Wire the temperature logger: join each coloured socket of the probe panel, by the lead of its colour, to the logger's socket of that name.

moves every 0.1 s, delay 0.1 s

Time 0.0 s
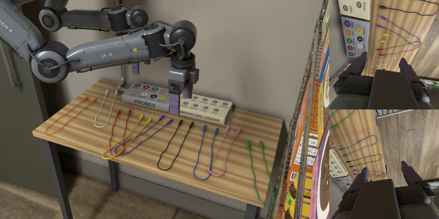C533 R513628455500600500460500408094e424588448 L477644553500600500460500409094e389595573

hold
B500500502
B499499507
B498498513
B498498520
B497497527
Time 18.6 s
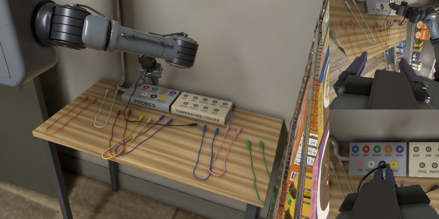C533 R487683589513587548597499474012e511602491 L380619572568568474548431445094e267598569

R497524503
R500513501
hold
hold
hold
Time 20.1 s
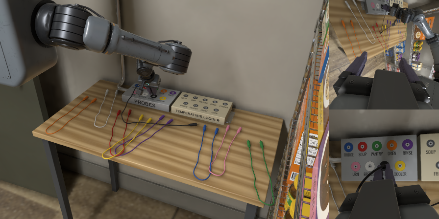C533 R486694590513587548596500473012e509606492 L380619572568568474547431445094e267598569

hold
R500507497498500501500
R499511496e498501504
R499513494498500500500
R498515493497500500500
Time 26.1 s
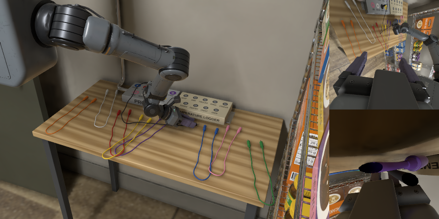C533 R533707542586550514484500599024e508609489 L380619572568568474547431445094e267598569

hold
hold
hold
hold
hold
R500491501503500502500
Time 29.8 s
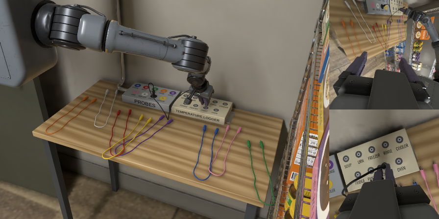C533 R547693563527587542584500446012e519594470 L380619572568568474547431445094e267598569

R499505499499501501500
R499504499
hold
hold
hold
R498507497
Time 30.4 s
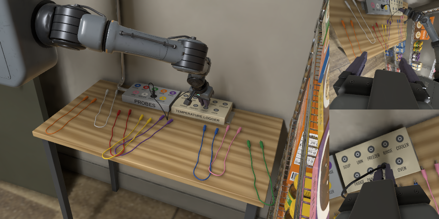C533 R548694563527587542584500445012e519594470 L380619572568568474547431445094e267598569

R497511496
R497513495498499501500
R496514494497499502500
R496516493496500502500
R495515493
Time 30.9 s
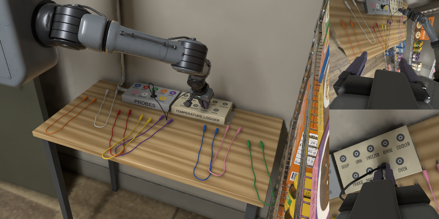C533 R548697563526587542584501446012e518595470 L380619573568568474547431445094e267598569

hold
hold
R496511494497500501500
R497507496498500501500
R498504497
R499502499499500500500
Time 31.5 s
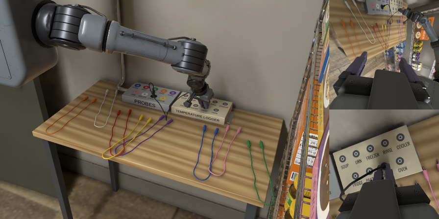C533 R548697563527587542584500445012e518596470 L380619572568568474547431445094e267598569

hold
hold
hold
R499501499499500500514
hold
hold
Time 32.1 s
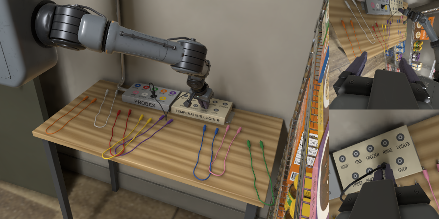C533 R547697563527587541584500445017e518596471 L380619572568568474547431445094e267598569

R500501499
hold
hold
R498494498
R495484493
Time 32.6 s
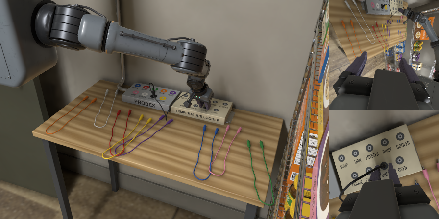C533 R547696562527587541584500445026e518595470 L380619572568568474548431445094e267598569

R492473487e506480479
R489463482
R487458480499492496500
R486459479497479489500
R482464482495469483500
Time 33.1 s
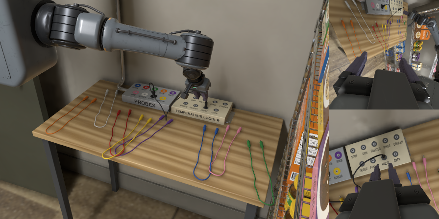C533 R541676553528586544591492458026e521583454 L380619572568568474547431445094e267598569

R477471488495465479500
R470480496494463477503
R465490501493462475500
R463496506493463474509
R462499509493464473500
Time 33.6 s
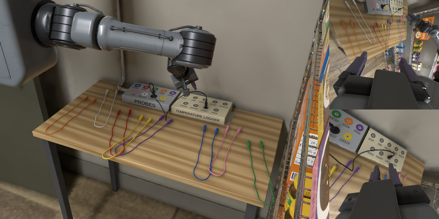C533 R524667550531578554582450526035e520579445 L380619572568568474547431445094e267598569

R462500511493465472506
R461500511493465472500
R460501511493466471505
R459502511493466470500e501511515
R461506509493468470506e501512518
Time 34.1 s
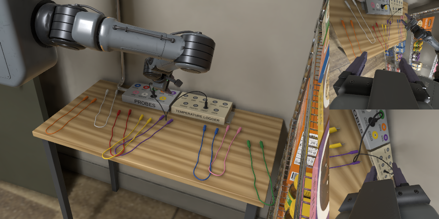C533 R502667556531569565514429569046e520584450 L380619572568568474548431445094e267598569

R466511506494471470500e499518518
R470518502494473471506e498520522
R477525498494473470500e496522525
R485529497495474469506
R488534493494474468500
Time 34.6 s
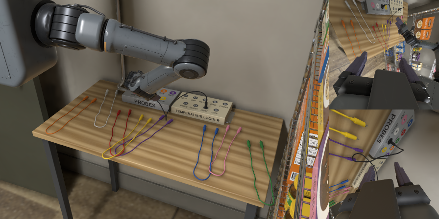C533 R488678557531560574442451564064e519595463 L380619572568568474547431445094e267597569

R489536491494473466500
R491534492495476467500e487531514
R493530493496481472500e486529509
R495525493497488482500
R497520494499494491500
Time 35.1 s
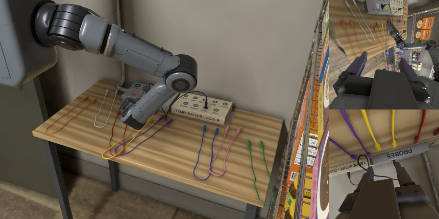C533 R483696552529551581407497536064e512610470 L380619572568568474548431445094e267597569

R498511497500498496500
R499504499
hold
hold
R501505499499505500460
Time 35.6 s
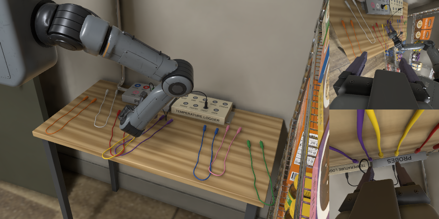C533 R482699551530550582406500534064e510613471 L380619572568568474547431445094e267597568

R502512498499509500500
R500516498500507501500
R500516499
R501512500500501500500
R501510499499501499460
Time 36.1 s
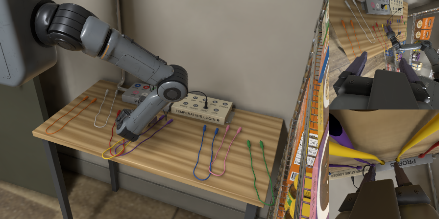C533 R483706551537550579410499543041e506619473 L380619572568568474547431445094e267597568

R498505501499501499460
R500501500
hold
hold
hold
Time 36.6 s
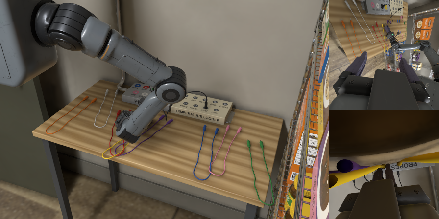C533 R483707551538550578410500544012e505620473 L380619572568568474547431445094e267597568

R499489500501501503500
R499476501502503508500e512484495
R501464501504508516500e517476490
R501455501506514523500
R500448502507518529500
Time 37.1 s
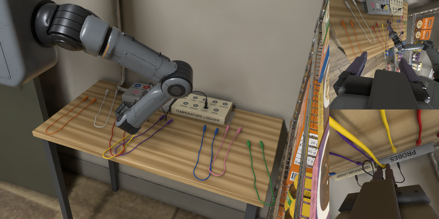C533 R483692551536554576419478554012e512611468 L380619572568568474547431445094e267598569

R502445503508519532500
R511451505507519530500e515459464
R520460506506518527500e510462462
R527469507505517525500e505467465
R535480507505518524500e503472474
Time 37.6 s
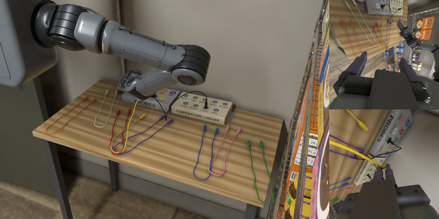C533 R490668554530563572465437569012e519591450 L380619572568568474547431445094e267598569

R541488508504519524500e502478485
R547492510504521527500
R553495511504524530500
R558497511504527530500
R559498512503528530500
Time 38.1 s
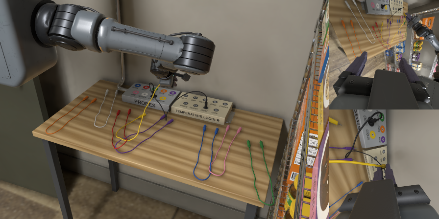C533 R517663560525571566530430564012e520582446 L380619572568568474547431445094e267598569

R558498512503529529500
R557498512503529528500
R558498511502529526500
R558499511502530526500
R556505511501531525500
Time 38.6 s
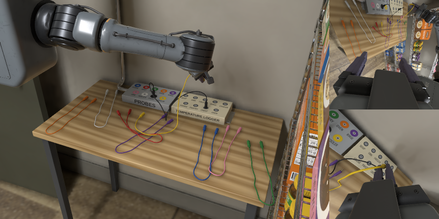C533 R549662566519580557588460527012e521585456 L380619572568568474548431445094e267598569

R554513511501531523500
R545525509500530521500
R534538506500530520500e491516548
R523545503500525516500e489514546
R513544501499513508500
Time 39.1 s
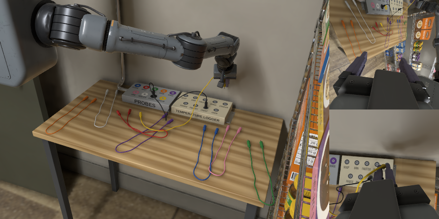C533 R571678571513586549597499475012e517594481 L380619572568568474548431445094e267598569

R505540500
R501532499
R501521498
R502509499
hold
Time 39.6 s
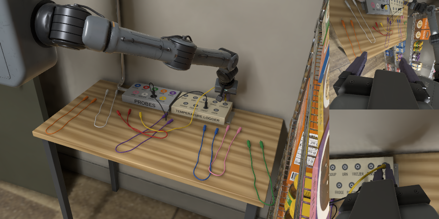C533 R572692571514587548596500472012e512601491 L380619572568568474548431445094e267598569

hold
hold
R500502500
R500503500
R499504500
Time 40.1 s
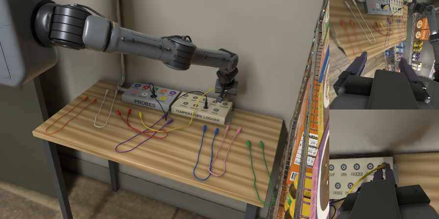C533 R572693571514587548596500472012e511601492 L380619572568568474547431445094e267598569

R500505500
R500506500
R499506499
R499504498499501500500
hold
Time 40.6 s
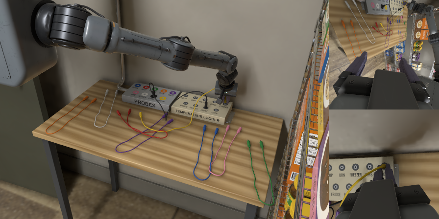C533 R572694571514587548596500472012e510602493 L380619572568568474547431445094e267598569

hold
R499508497
R499512496498500501500
R498514495
R497515493497500500500
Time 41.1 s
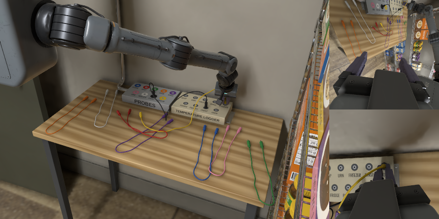C533 R572696571513587548596501472012e509603496 L380619573568568474547431445094e267598569

R497516493496500500500
R497515492
R497515491
R496514491
R497511493497501500500
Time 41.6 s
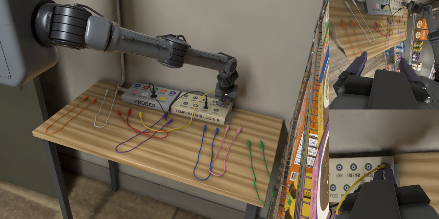C533 R572697571512587548596501473012e507603499 L380619572568568474547431445094e267598568

R497507495498501499500
R498504497499501499500
R499501498
R499501499499501500500
hold
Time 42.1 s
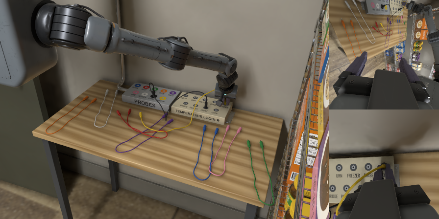C533 R572697571514587548596500472012e508604497 L380619572568568474547431445094e267598569

hold
hold
R499501498500500500514
hold
hold
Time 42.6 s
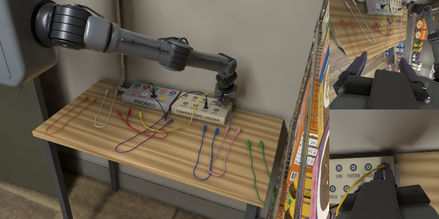C533 R572697571514586548596500471012e508604496 L380619572568568474547431445094e267598569

hold
hold
hold
R499494498
R497484492
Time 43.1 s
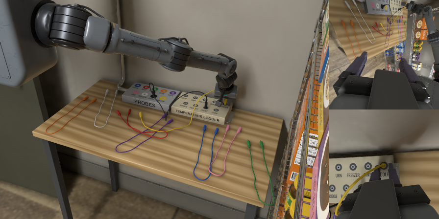C533 R571697570514587548596500471026e510604493 L380619572568568474548431445094e267598569

R497472483
R495461478
R492455476500493496500e518472445
R489452475500482489500
R481458477500473481500
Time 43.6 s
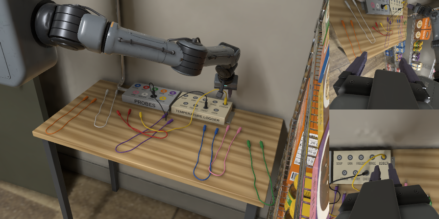C533 R568675559516586549598492483026e520591464 L380619572568568474547431445094e267598569

R468469483499467475500
R456482492498464472505
R451492501498464471500
R448498505497465470511
R447500507496467469500
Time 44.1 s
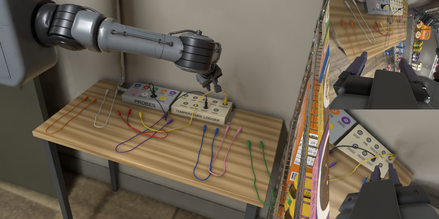C533 R545666555524577559571445543034e520581445 L380619572568568474547431445094e267598569

R447500507495468468510
R447499507494469467500
R446500507493470465507
R445503507492471465500
R451510507491473466506e499521516
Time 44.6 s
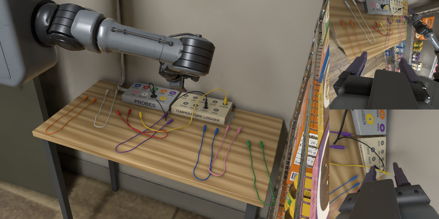C533 R516666558533566567493431572051e519585446 L380619572568568474548431445094e267598569

R463520506491476468500e498526520
R472528505492478469507e495532523
R482539503490479467500e492536528
R490545503489479465500
R495543503489481467500
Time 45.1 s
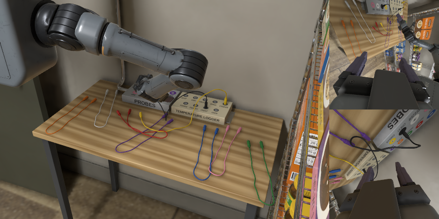C533 R502684561542556571430470565064e516603459 L380619572568568474548431445094e267598569

R497538502490484471500
R498531502494489481500
R499524501497495491500
R501513500
R501504500500500499500
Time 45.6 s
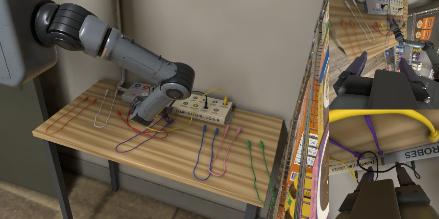C533 R500699561546550573415500553064e510614467 L380619572568568474548431445094e267598569

hold
hold
hold
R501507500500504500460
R502514500500507500460
